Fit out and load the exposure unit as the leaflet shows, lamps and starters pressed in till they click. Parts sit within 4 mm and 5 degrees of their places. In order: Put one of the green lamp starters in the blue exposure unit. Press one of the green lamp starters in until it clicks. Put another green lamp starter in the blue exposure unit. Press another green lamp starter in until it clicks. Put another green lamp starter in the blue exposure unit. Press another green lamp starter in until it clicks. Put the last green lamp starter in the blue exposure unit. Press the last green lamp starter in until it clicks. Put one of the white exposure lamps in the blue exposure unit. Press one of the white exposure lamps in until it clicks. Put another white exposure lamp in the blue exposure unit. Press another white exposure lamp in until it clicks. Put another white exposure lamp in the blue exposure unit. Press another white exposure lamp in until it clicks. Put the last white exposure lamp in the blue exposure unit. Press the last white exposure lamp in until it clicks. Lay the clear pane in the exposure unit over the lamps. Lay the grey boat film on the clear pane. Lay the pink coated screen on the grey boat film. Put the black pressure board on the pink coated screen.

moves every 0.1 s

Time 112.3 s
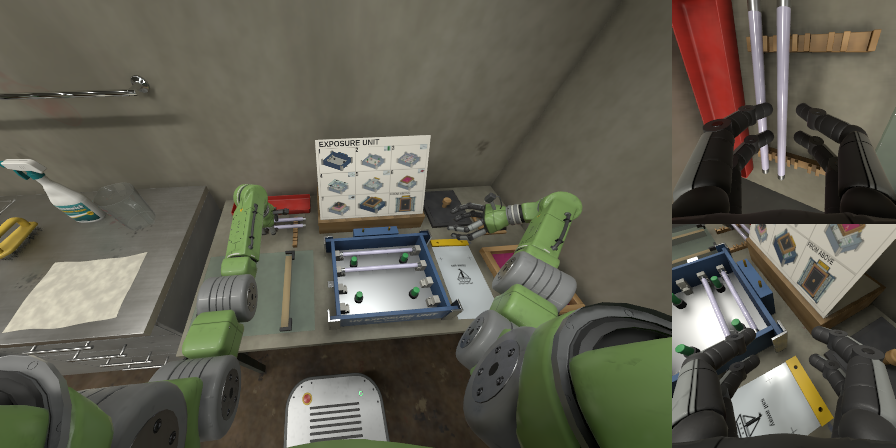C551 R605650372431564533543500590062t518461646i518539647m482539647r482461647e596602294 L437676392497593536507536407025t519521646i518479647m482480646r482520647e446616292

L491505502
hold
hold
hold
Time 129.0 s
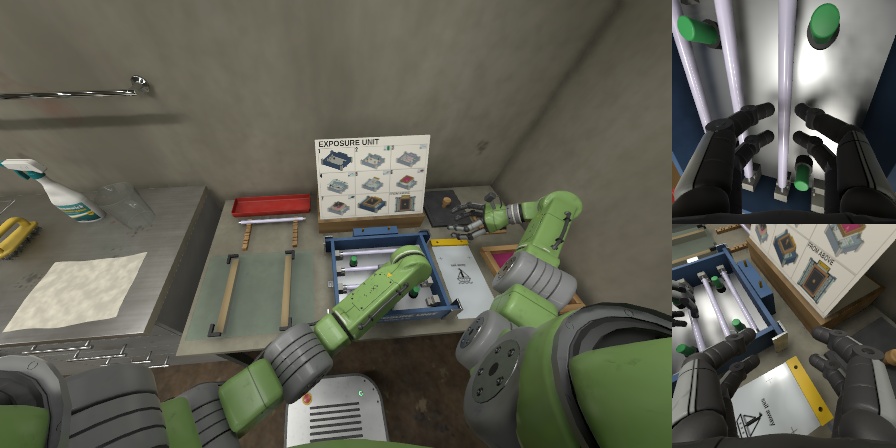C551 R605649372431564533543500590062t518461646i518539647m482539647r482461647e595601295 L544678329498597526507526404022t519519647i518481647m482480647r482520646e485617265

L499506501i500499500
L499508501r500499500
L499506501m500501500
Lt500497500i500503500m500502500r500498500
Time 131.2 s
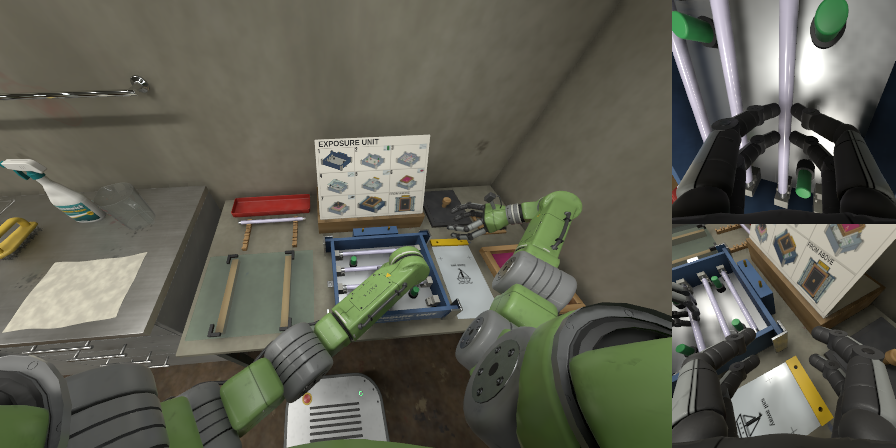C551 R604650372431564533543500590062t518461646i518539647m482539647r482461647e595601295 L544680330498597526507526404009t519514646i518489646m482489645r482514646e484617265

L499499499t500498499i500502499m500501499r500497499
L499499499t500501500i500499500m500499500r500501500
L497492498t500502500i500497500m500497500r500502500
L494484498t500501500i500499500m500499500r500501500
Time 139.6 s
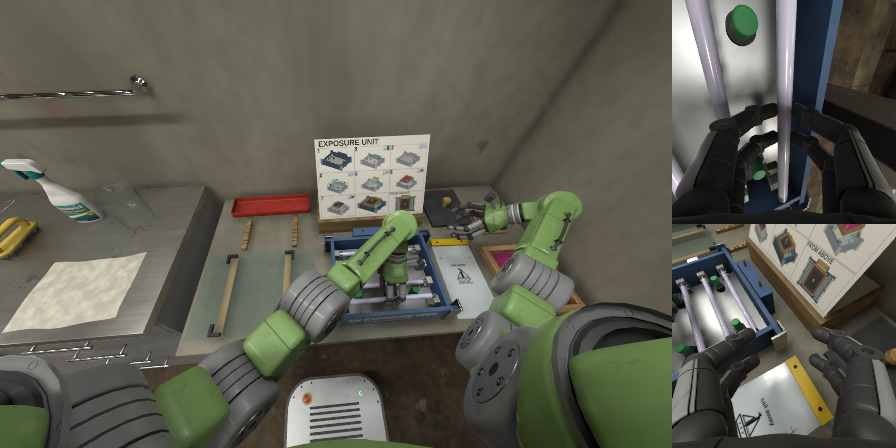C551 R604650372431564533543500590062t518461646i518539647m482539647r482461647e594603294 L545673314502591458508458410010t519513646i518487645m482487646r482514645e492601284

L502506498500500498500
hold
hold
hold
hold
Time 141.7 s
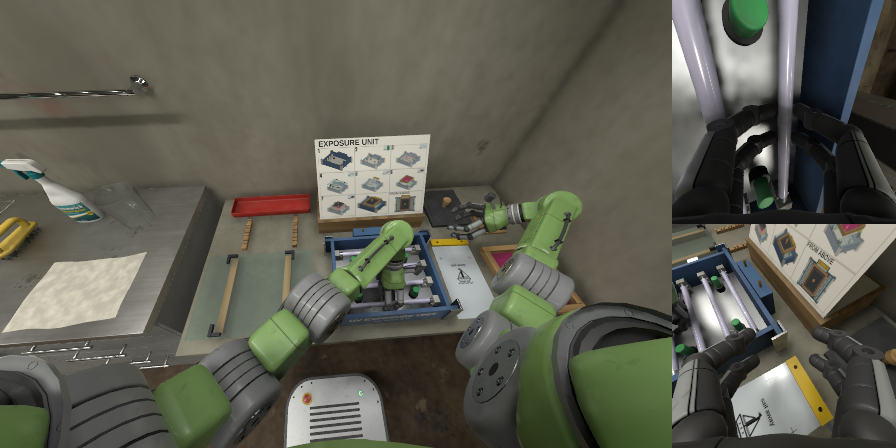C551 R604650372431564533543500590062t518461646i518539647m482539647r482461647e595603294 L545682314503591458507458409016t519516646i518484646m482485646r482517646e493605285

L498489501507499500500t500496501i500503501m500503501r500497501
L498489500509500501500m500504500r500496500
L499491499509500501500t500494500i500505500m500505500r500495500
L500494498509500501500t500494500i500505500m500505500r500495500
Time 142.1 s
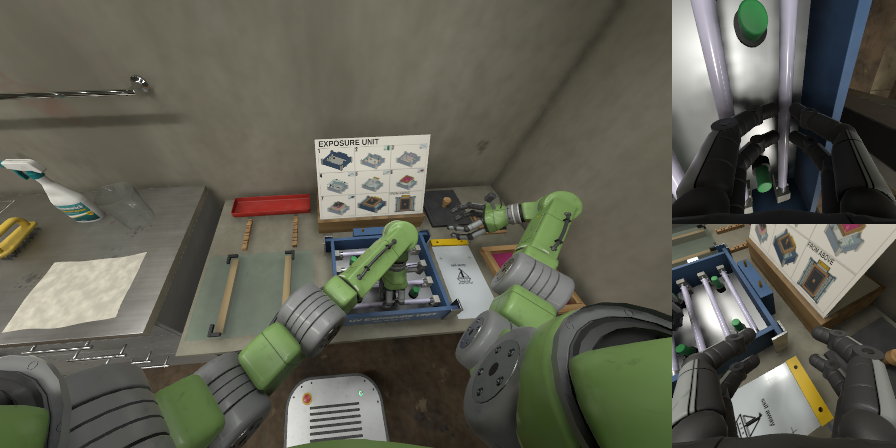C551 R605650372431564533543500590062t518461646i518539647m482539647r482461647e595603294 L545678316503595470508470405009t519512647i518487647m482488646r482513647e490607279

Lt500494500i500505500m500505500r500495500
L499500498502500500500t500494500i500505500m500505500r500495500
L499502499i500505500m500505500r500495500
L498504498t500498499i500502499m500502499r500498499
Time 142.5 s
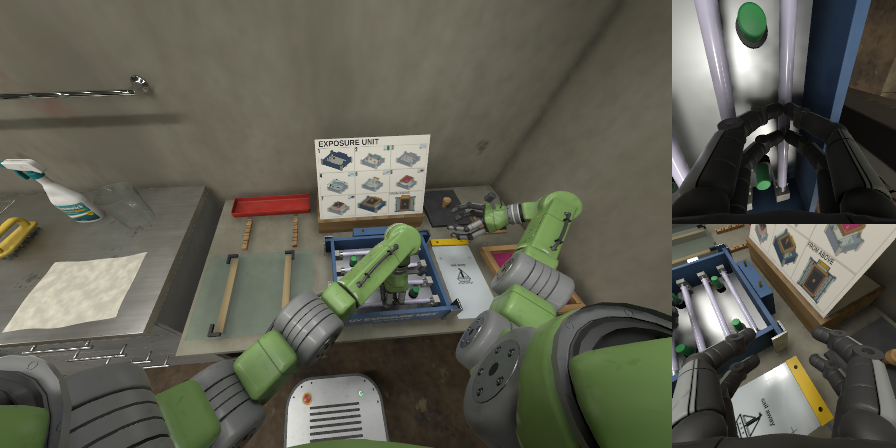C551 R604650372431564533543500590062t518461646i518539647m482539647r482461647e595603295 L545678315502597475508474404000t519506647i518492647m482493647r482508647e489608277

L498507497t500486493i500520490m500519491r500481491
L497512495t500490495i500513494m500512494r500488494
L496515494t500492497i500509496m500509496r500490496
L495519493
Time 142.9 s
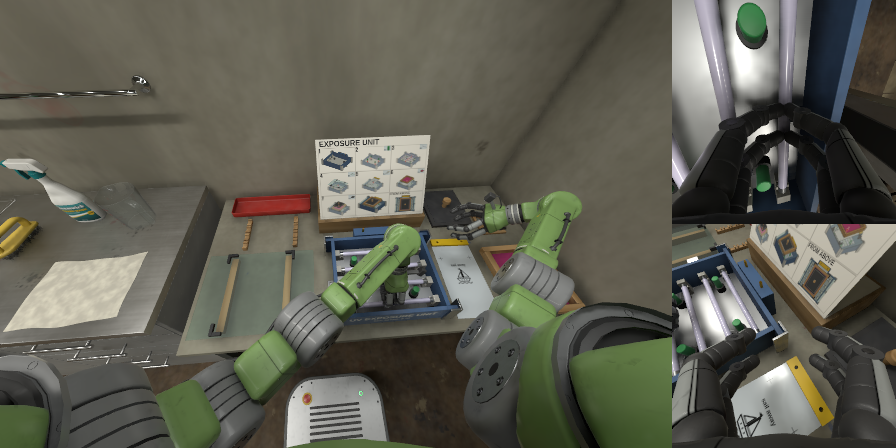C551 R605649372431564533543500590062t518461646i518539647m482539647r482461647e596603295 L546678316503597475507475403000t519506647i518494646m482493647r482508646e490608277

L495521493
L495522493
hold
L495520493
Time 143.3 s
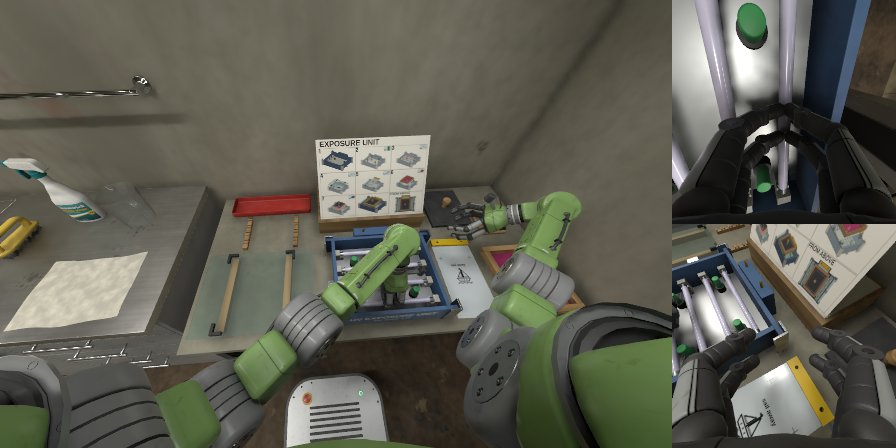C551 R605650373431564533543500590062t518461646i518539647m482539647r482461647e596603296 L546678317504597476507475403000t519506647i518494646m482493646r482509646e490608278

L497511496498500502500
L498502499496500502500t500493497i500508497r500490497
L498500500494500501500t500497498i500503498m500504498r500495498
L498499501493500500500t500507499i500494499m500495499r500504499
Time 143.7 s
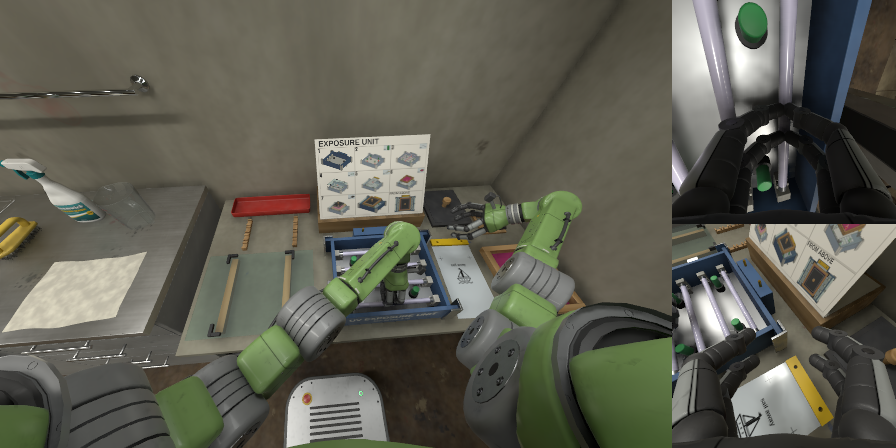C551 R605650372431564533543500590062t518461646i518539647m482539647r482461647e595603295 L545677316502595470508470405000t519506647i518493646m482495646r482508647e490606279

L498500500493500499500t500513500i500488500m500487501r500510500
L498501500493500499500m500487501r500511501
L498502499493500499500i500492501r500508501
L499503498495500499500
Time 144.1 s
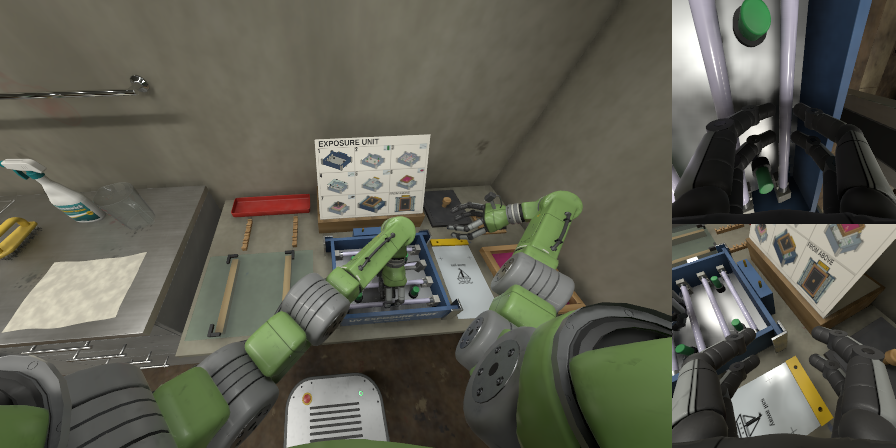C551 R605649372431564533543500590062t518461646i518539647m482539647r482461647e595603294 L545678316503592460507460409019t519518647i518482646m482482646r482518647e493603285

L500505497
L500507496499500500500
L499505496
L498503496t500496500i500502500m500503500r500497500
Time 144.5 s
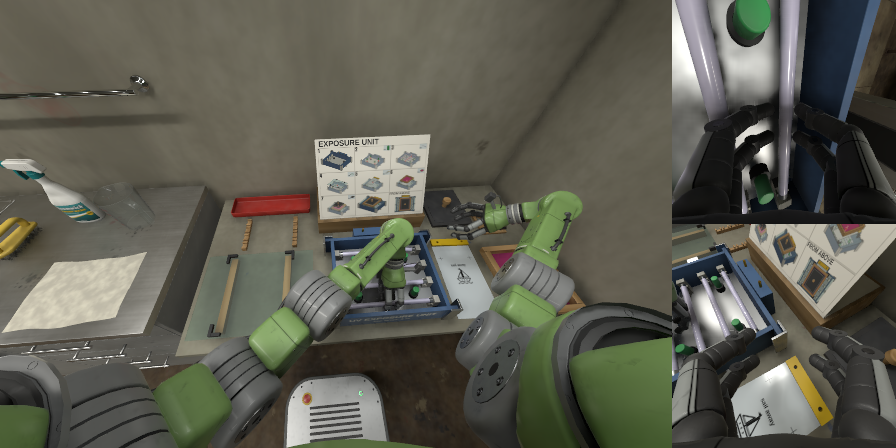C551 R604650372431564533543500590062t518461646i518539647m482539647r482461647e595603294 L545681315503590458507457410021t519519647i518481646m482481647r482519647e493604285

Lt500495498i500505498m500506498r500494498
L499501498t500483493i500523490m500523490r500476490
Lt499500500i500503500m500502500r500498500
L499500499t500491497i500509497m500510497r500488496
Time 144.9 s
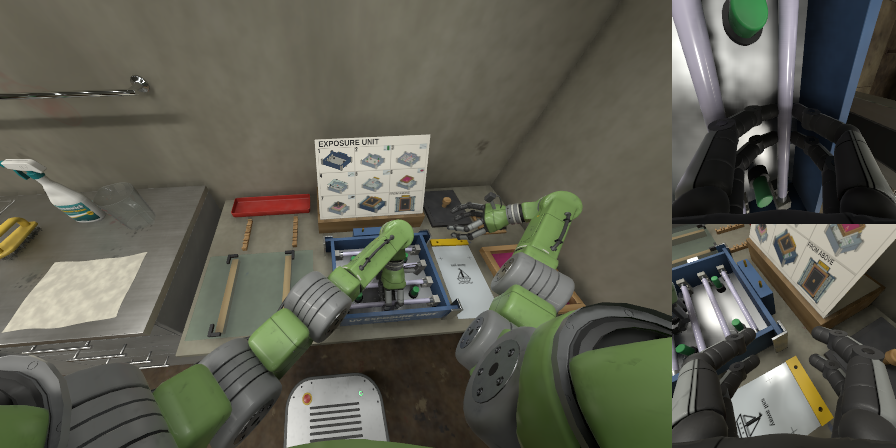C551 R605649372431564533543500590062t518461646i518539647m482539647r482461647e595603295 L545681315503591458507458410013t518515646i518486645m482486645r482515646e493604285

L499498499t500482492i500522490m500523490r500475488
L499497498t500476488i500529484m500530483r500467481
L499497499t500479489i500526486m500526485r500471484
Lt500483492i500522489m500523489r500476488
Lt500486493i500519491m500519491r500480490
Lt500488494i500516492m500517492r500482491
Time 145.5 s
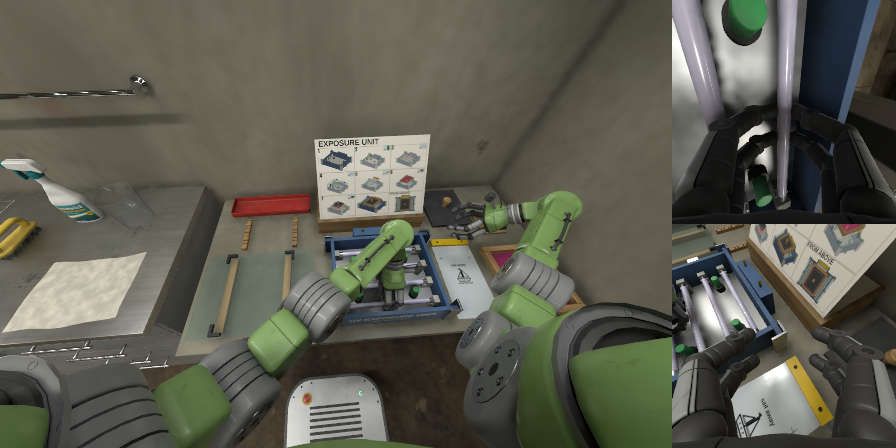C551 R604650372431564533543500590062t518461646i518539647m482539647r482461647e595603294 L545681314503591458507458410010t519513646i518487645m482487645r482513646e493604285

R497499498 L499497499t500491496i500512495m500512495r500487494
R491499500498501500500 L499498499t500497499i500504499m500505499r500495499
R482499502495501500500 Lt500501500i500501500m500501500r500501500e500503501
R468499505491502500500 L498494502t500501500i500499500m500499500r500501500
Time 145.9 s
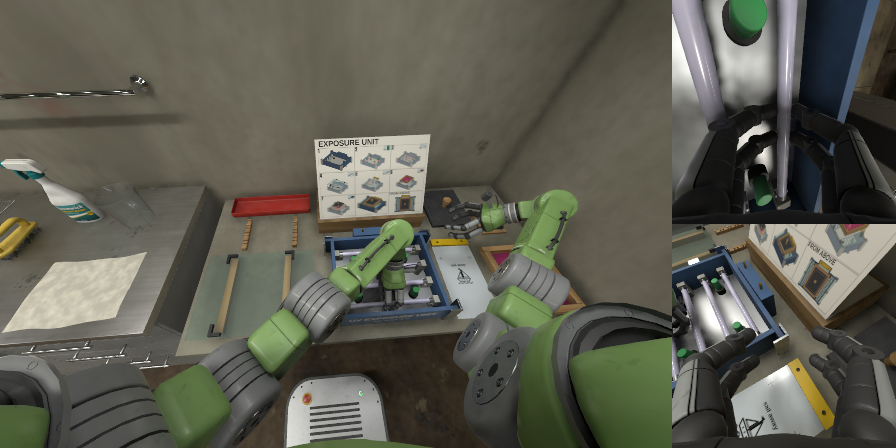C551 R601649372431565532544503590062t518461646i518539647m482539647r482461647e592603295 L545681314503591458507458410013t519514646i518486646m482486646r482514646e493605285

R455500507487503500500 L496488505t500501499i500499499m500499499r500501499e499503502
R446500508485504499500 L488478509502503500500t500502499i500498499m500498499r500502499e494503501
R443501507484504499500 L477474511503506500500t500503500i500497500m500497500r500503500
R443500504484504498500 L465474510504510500500t500508501i500491501m500491501r500509501
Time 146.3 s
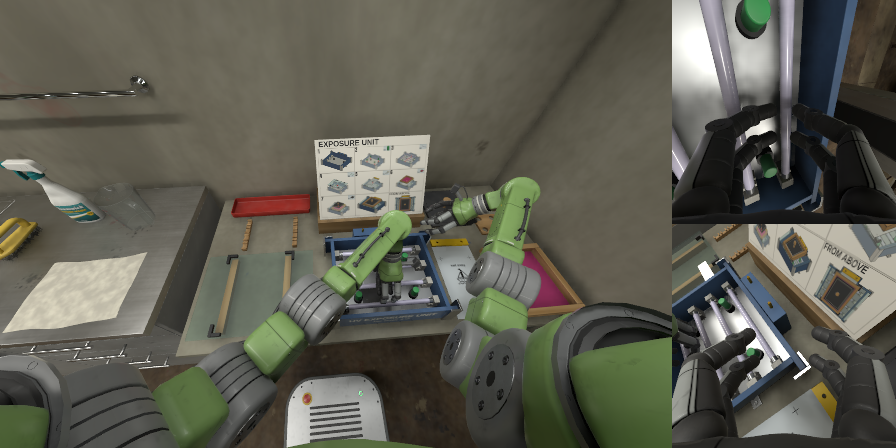C551 R580651376433572521549521584062t518461646i518539647m482539647r482461647e581604297 L541674318502592460503460408017t519517646i518484645m482484645r482516646e490606284

R443501500485505497500 L455479507505513500500t500513501i500486502m500486501r500514501
R443500498486506497500 L450482507507515500500t500517501i500481502m500482501r500518501
R443500495486506497500e472504500 L448485506507515499500t500516500i500483501m500484501r500516500
R444501493486506496500 L447488506506516499500i500489500
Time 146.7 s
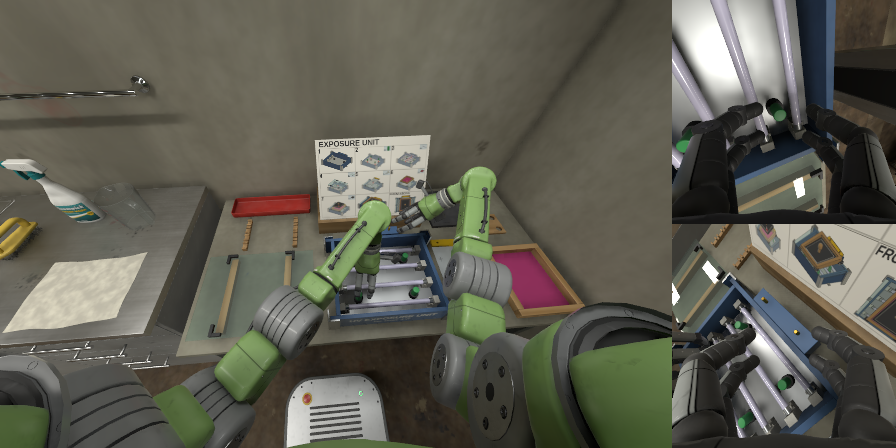C551 R557652375438578510557536574062t518461646i518539647m482539647r482461647e569604297 L521666322496595470484469406052t519534647i518466647m482467647r482533647e479606278

R444502490487507495500 L447491506506516499500
R445503487488508494500 L446494507507516499500
R446504485489508494500 L445497507507516499500r500501500
R446504482489508494500 L445500506506516498500m500499500
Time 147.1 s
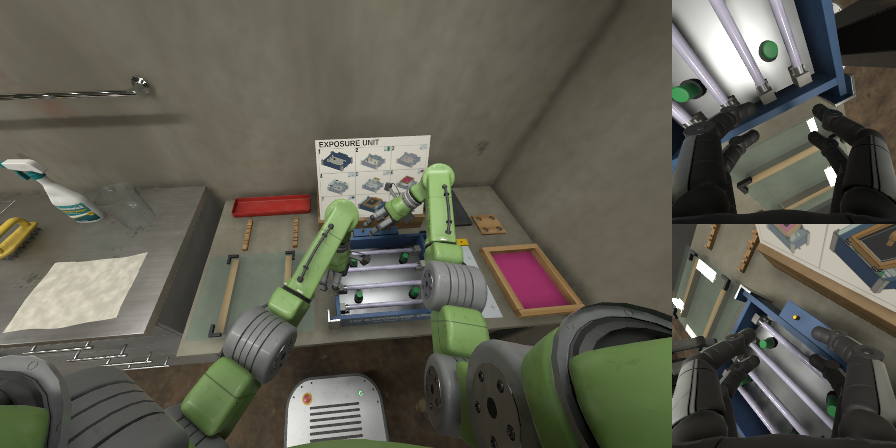C551 R534654371446584501568543559062t518461646i518539647m482539647r482461647e557605293 L499663326493598481462480410062t519539646i518461647m482462647r482538647e468611270

R447504479490508494500e486500495 L445502506506516498500e477512483
R448505476491509493500e477504485 L446503506506516497500e478512482
R449505474492510493500 L445504505506516497500e480513483
R451505471493510493500 L445504503506516496500
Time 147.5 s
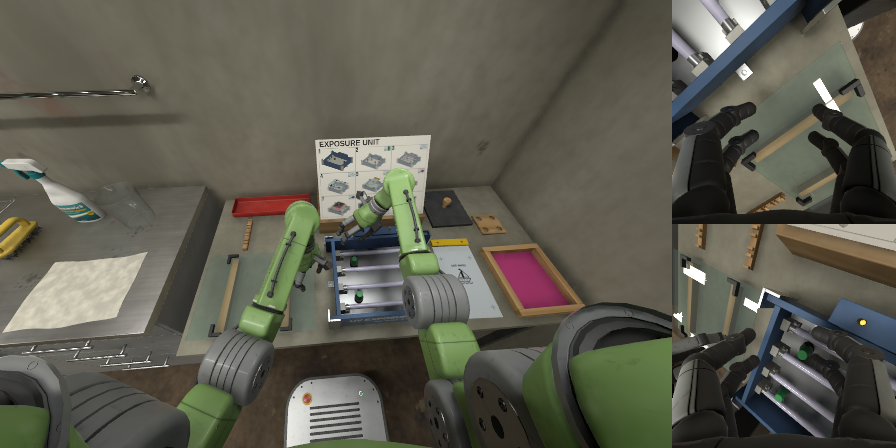C551 R512656361455589496579543543062t518461646i518539647m482539647r482461647e547605287 L476664330495599491441490420062t519539646i518461647m482461647r482539647e458616262

R453505469493510493500 L446503500506516496500
R455507467494511493500e484508480 L446504497505516495500e491509491
R457510466495511494500 L446504496504516495500
R461516465496511494500 L445504495504516495500
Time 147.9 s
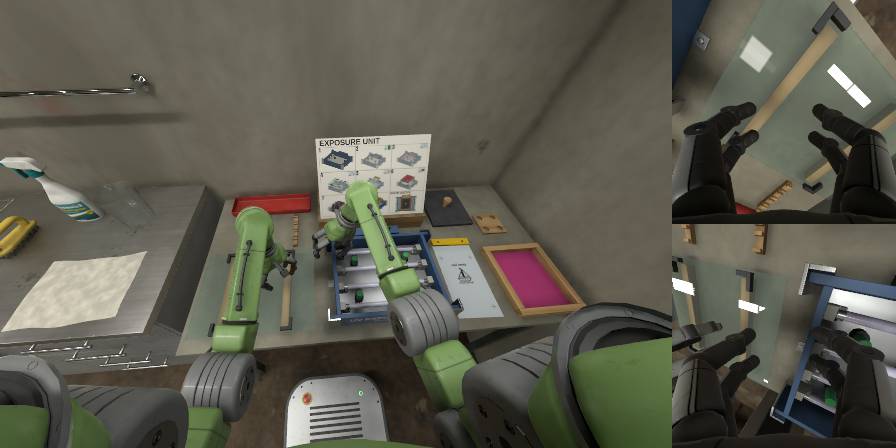C551 R493658348464593495589536526062t518461646i518539647m482539647r482461647e540607278 L453664330503600499424501435062t519539646i518461647m482461647r482539647e452620256

R465520466497511495500 L446503494504516495500
R469527467498510496500 L446504493504516494500
R474529470499509497500 L446503494504516494500
R483524478499507498500 L446503494504515495500
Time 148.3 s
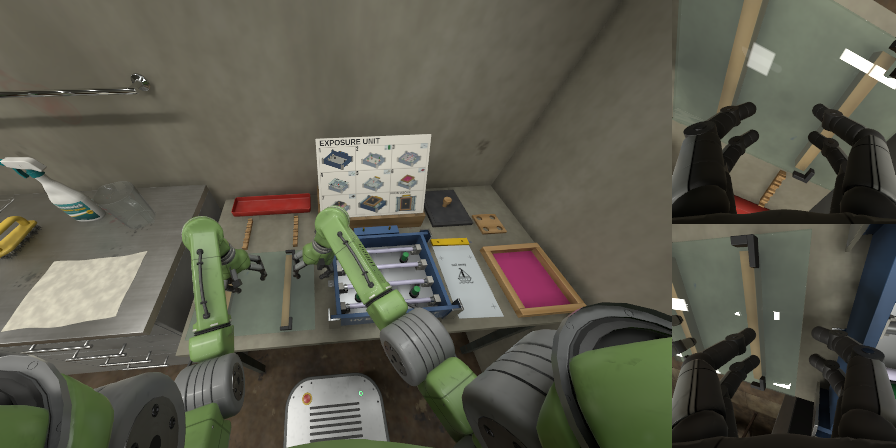C551 R480669335470595497595530511062t518461646i518539647m482539647r482461647e537611270 L430666328513599503412513455062t519539646i518461647m482461647r482539647e446623255

R490515487500504499500 L446504494504515495500
R495507494 L447507494504516495500
R499503497 L448509495503516494500
L451511495502515494500
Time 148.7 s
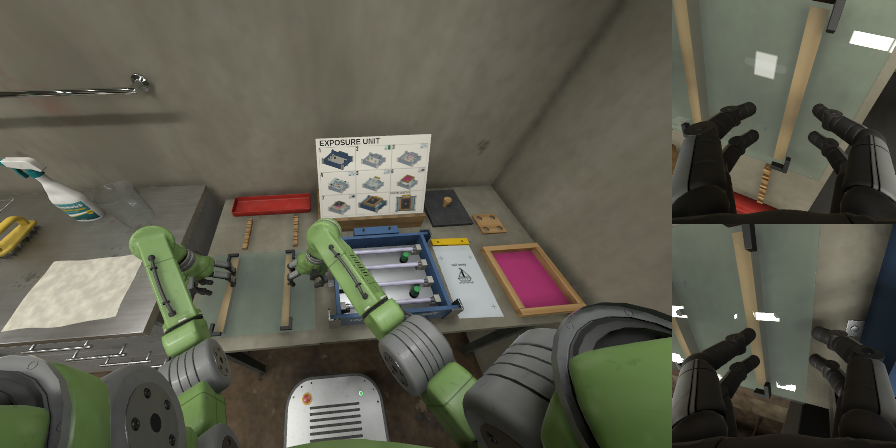C551 R477674331471596498595529508062t518461646i518539647m482539647r482461647e537612268 L407669326523597504406523477062t519539646i518461647m482461647r482539647e436623261

L455512495502513495500
L468510496502509497500
L481506497501506499500
R502499499 L492503498
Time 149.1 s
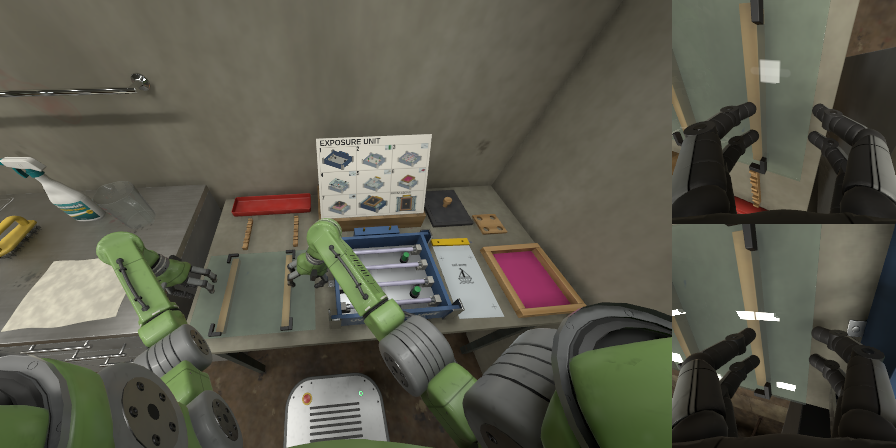C551 R477674331471596498595529508062t518461646i518539647m482539647r482461647e538613267 L393674324530595503405530491062t519539646i518461647m482461647r482539647e427622266

L499500499500501501500
hold
hold
hold
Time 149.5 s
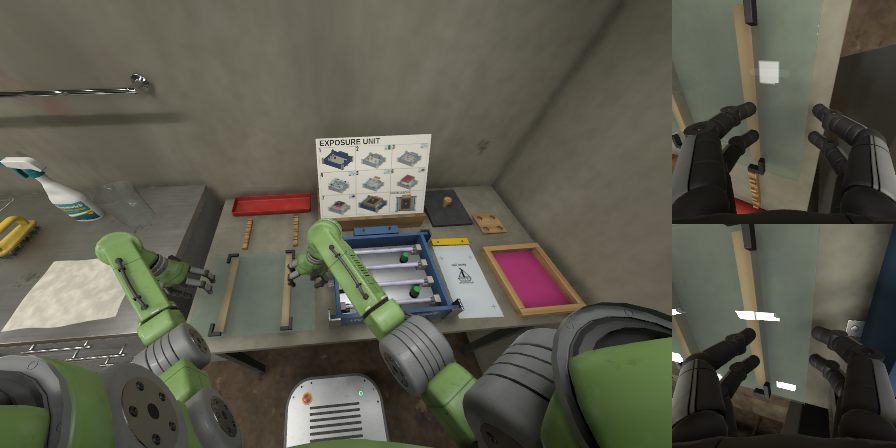C551 R477674331471596498595529508062t518461646i518539647m482539647r482461647e537613267 L392674324529596502405529492062t519539646i518461647m482461647r482539647e426623267

hold
hold
R502500499 L502499500
R503500499
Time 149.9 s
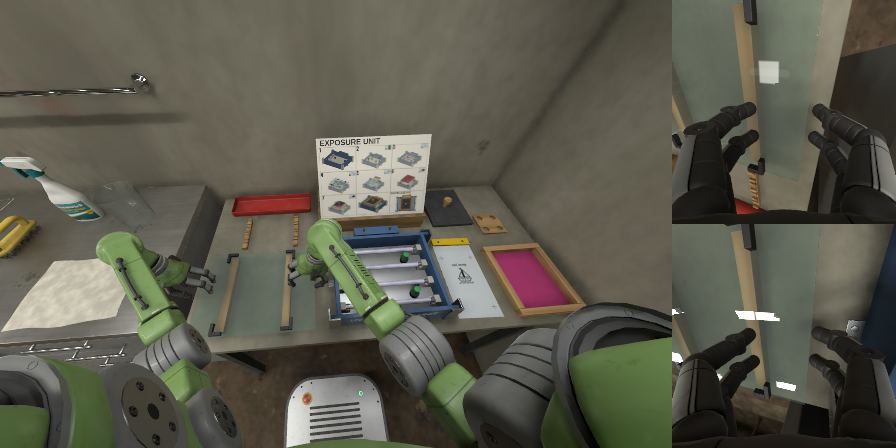C551 R477674331471596498595529508062t518461646i518539647m482539647r482461647e537613267 L392674325529596502405529492062t519539646i518461647m482461647r482539647e426623267

hold
hold
hold
R501501499 L502501500
R501503499 L502503500
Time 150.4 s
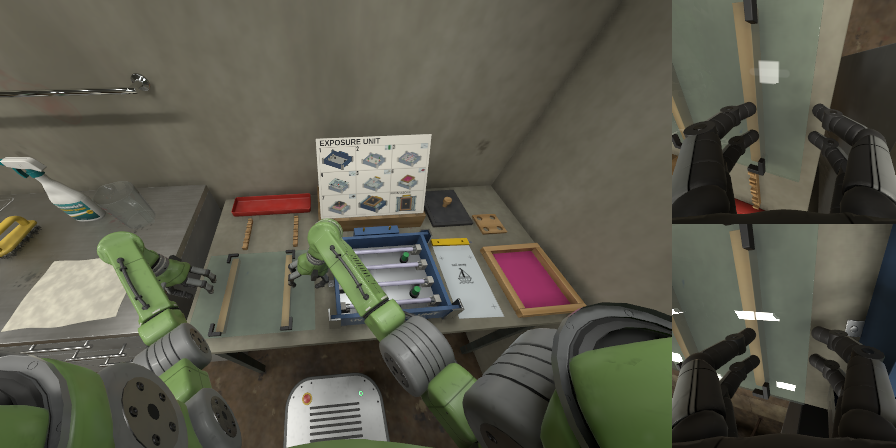C551 R478674331471596498595529508062t518461646i518539647m482539647r482461647e538613267 L393675325529596502405529492062t519539646i518461647m482461647r482539647e426623267

R502507499500501500500 L502507500500501500500
R502511500 L502510500
R502515500 L502513500
R501516500 L502515500
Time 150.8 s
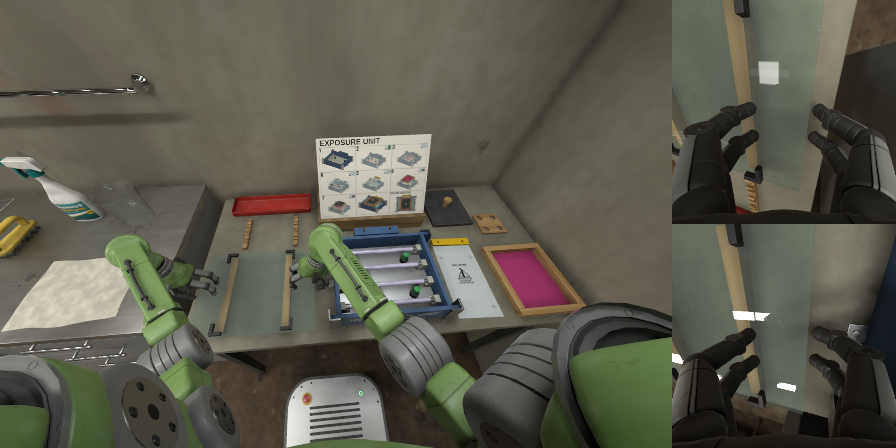C551 R478680331471596498595529507062t518461646i518539647m482539647r482461647e537614267 L393680325530596502405530493062t519539646i518461647m482461647r482539647e426625267

R499513499500500500500 L503513499
R497508498 L506508499
R495504498 L508503499
R494501498t500503500i500497500m500497500r500503500 L508500499t500497500i500503500m500503500r500497500
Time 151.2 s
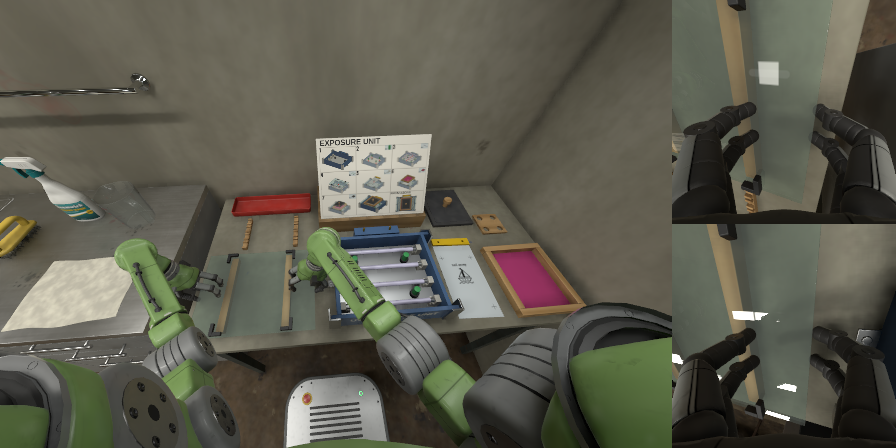C551 R476683331471596497595529507062t518461646i518539647m482539647r482461647e537616268 L395683325529596502405529493063t519540646i518461647m482461647r482539647e428627266

R495499499500500500500t500505500i500495500m500495500r500505500 L507499500t500499500i500505500m500505500r500499500
R496498499i500499500m500499500r500505500 L506499500t500499500r500499500
Rt500505501i500499500m500499500r500505500 Lt500499500i500505500m500505500r500499500
Rt500500501r500501500 Lt500499500i500501500m500501500r500499500
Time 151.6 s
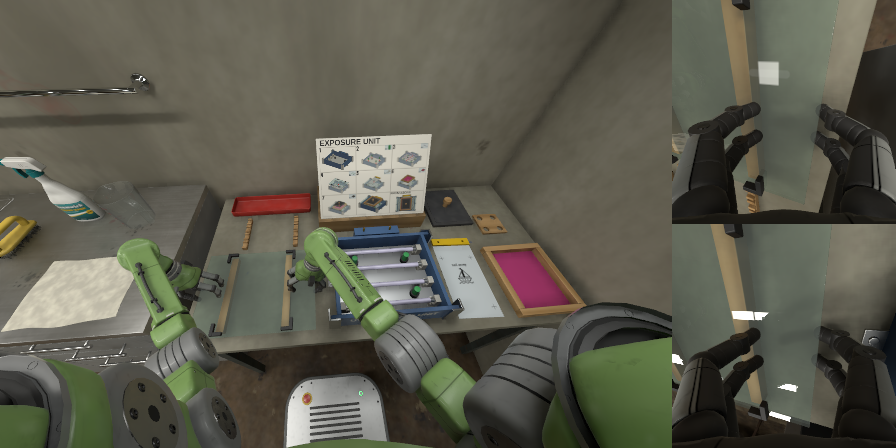C551 R475683331471596497596529507059t518467647i518542647m482542647r482467647e536616268 L396683325529596502405529493061t519543647i518466647m482467647r482542647e429627266

Rt500503499i500491499m500491499r500506499 Lt500493499i500507498m500508498r500491499
Rt500508498i500483498m500483498r500513497 Lt500487499i500515497m500515497r500482498
Rt500513497i500476496m500476496r500519495 Lt500483498i500519495m500519495r500476496
Ri500476496 Lt500484498r500478496
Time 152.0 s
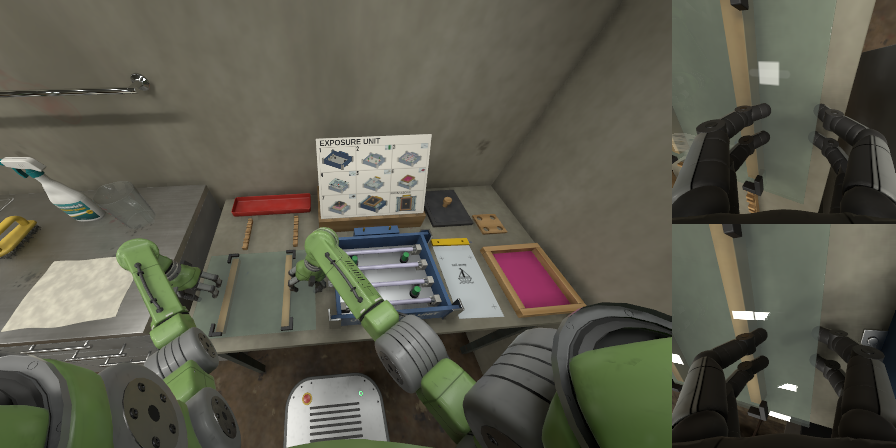C551 R475683331471596497595529507047t518476645i518539647m482539647r482475644e536616268 L396683325530596502405530493044t519540647i518480643m482478644r482538647e429627266

R498496499i500478496m500478496 L504497500t500482497i500509498m500513497r500476495
R497494499t500501500i500482497m500482497r500506500 L504495500t500482497i500503500m500507499
R497486500t500499500i500485497m500485497r500502500 L504488500i500501501
R497478500t500497501i500487498m500487498r500500501e497499502 L505480500
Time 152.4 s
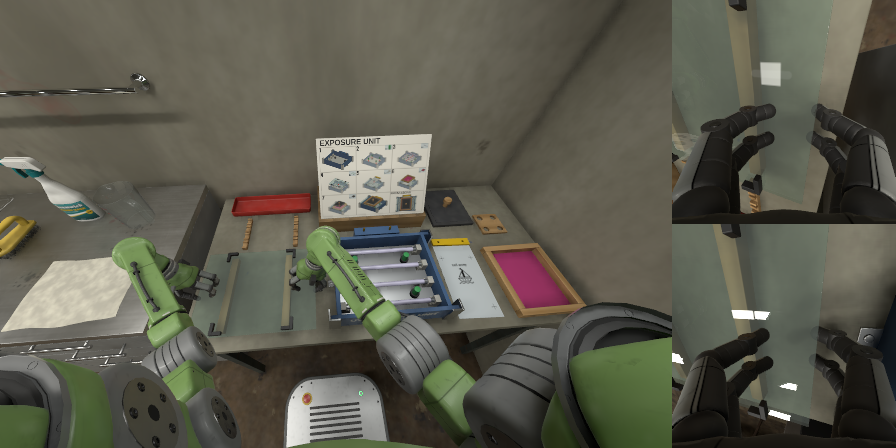C551 R476681331470595497595530507045t518477644i518538647m482539647r482479643e537615268 L396680325530595502405530493039t519538647i518483643m482481643r482536647e428626266

R496467499i500488498m500488498r500499501e497496502 L505470500e502494500
R496458499m500487498 L505462499
R498455499i500485498m500485498r500500501 L507458500
R503457499t500502499i500482497m500482497r500503500e498493504 L511460501
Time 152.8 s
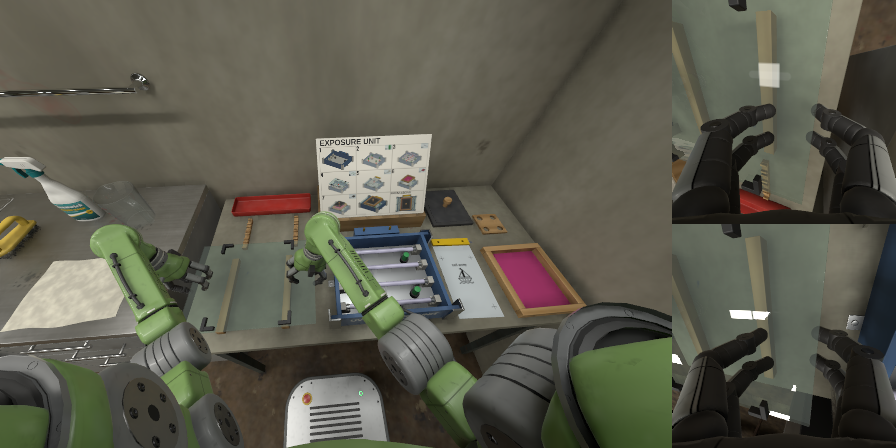C551 R477666331471596497595529507048t518475645i518539647m482540647r482479643e537612268 L397665325530595502405531493039t519538647i518483643m482481643r482536647e428620266

R514466501t500503499i500481497m500481497r500504500e502501502 L522468502t500485497m500504500
R526476503 L534478503
R538486503e511505496 L546489504
R546493504t500499500i500483497m500483497r500502500e513507494 L554495505
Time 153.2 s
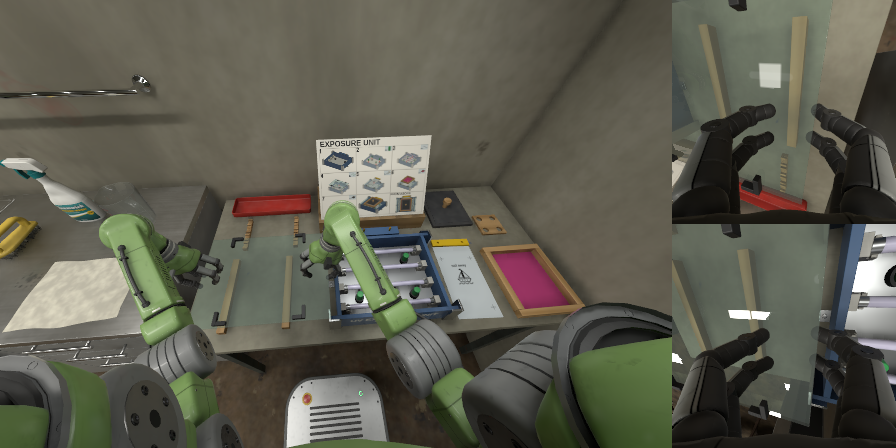C551 R490659332470595497595530507045t518477644i518538647m482539647r482479643e541613266 L410658326530595502405530493039t519538647i518483643m482481643r482536647e434614264

R549496504i500485497m500484497e513505494 L558498506
R549496505t500498501i500486498m500485498r500500501 L558497506
R549497505t500493502i500491500m500491500r500489504e510505497 L557499505e522496487
R549496505i500489500m500489499r500487504 L557499505
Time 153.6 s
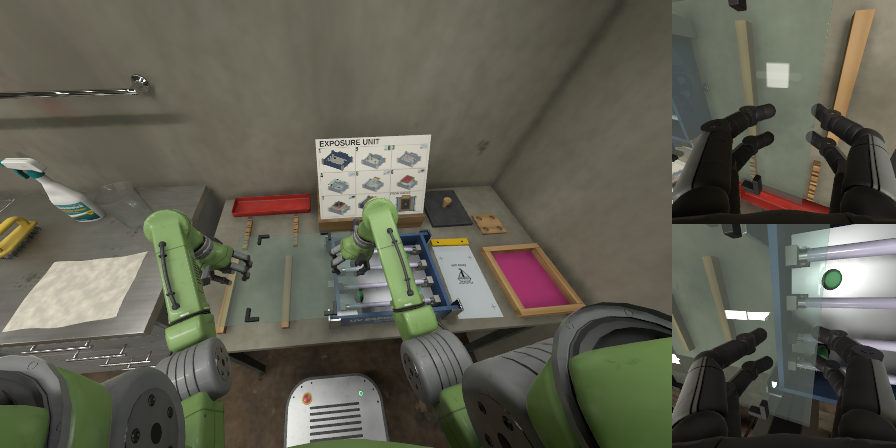C551 R512659335470595497595530507052t518472646i518540647m482540647r482476645e546616263 L432658329530595502405530493039t519538647i518483643m482481643r482536647e442615259

R549497505i500487499m500487499r500485504 L557499505
R549498504i500485499m500484499r500490502 L557499505
R550497505i500483498m500482498r500499500 L557499506
R550497505i500481498m500480497r500504499e509497506 L557499505t500485497m500503501
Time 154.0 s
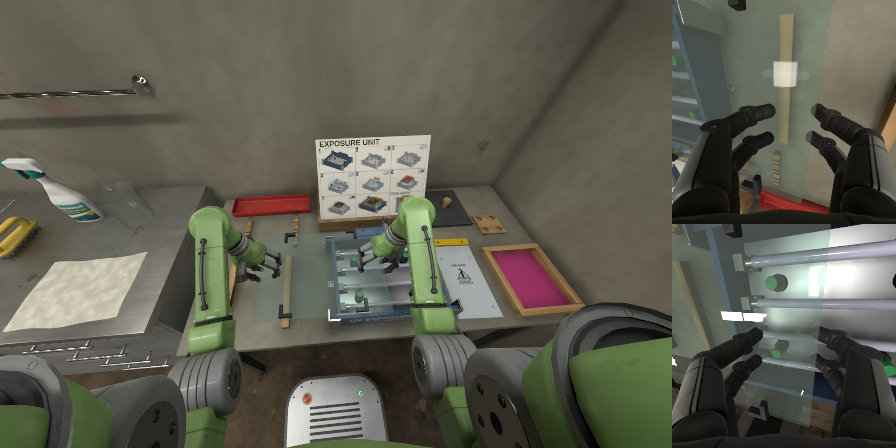C551 R534659337471596497595530507053t518469646i518539647m482539648r482465647e550615263 L454658331530595502405530493039t519537646i518483643m482481643r482536647e448615256

R549496505i500480497m500479497r500505499e510498509 L558498505
R549497505i500480497m500479496e511497510 L558499505
R549496505i500479496m500478496r500504499e512496512 L558499505
R548497505i500478496m500477495e513496514 L557499505i500501501r500479494
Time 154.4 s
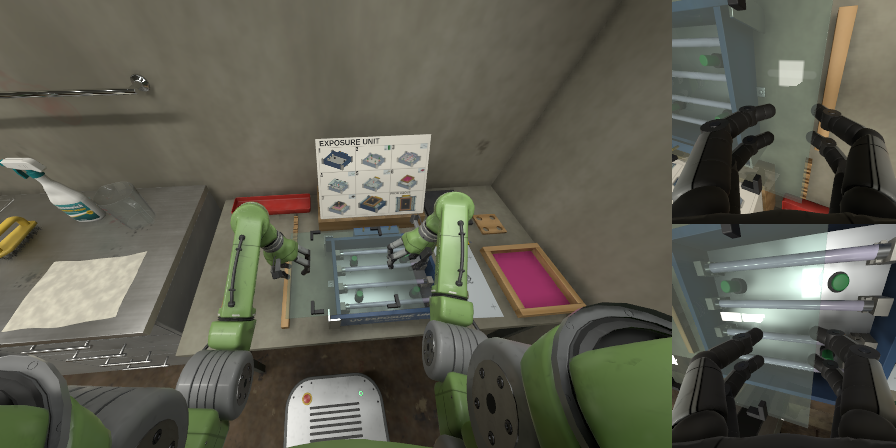C551 R556658339470595497595530506051t518469646i518536647m482536647r482467647e555613267 L476658333530595502405530493039t519538646i518483643m482481643r482536647e452616257

R547498505i500478495m500476495 L557498504
R546499504i500477495m500476495r500504500 L556499504
R542500503i500477495m500476495r500505500 L552501503
R537501503i500477495m500475494r500506500 L548501503
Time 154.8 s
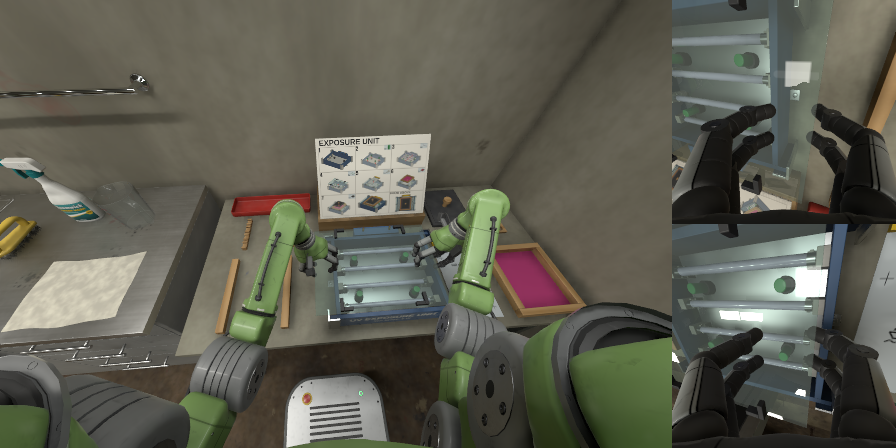C551 R576659341470595497595530506049t518469646i518534647m482534647r482466647e562611273 L496659335531595502405531493039t519538647i518483643m482481643r482536647e457616261

R527501502i500477495r500507500e511495509 L539501501
R516500501i500477495m500475494e507494505 L528500500i500505499m500508498r500479495
R506499500r500508500 L517499499
Ri500477494m500474493r500509499
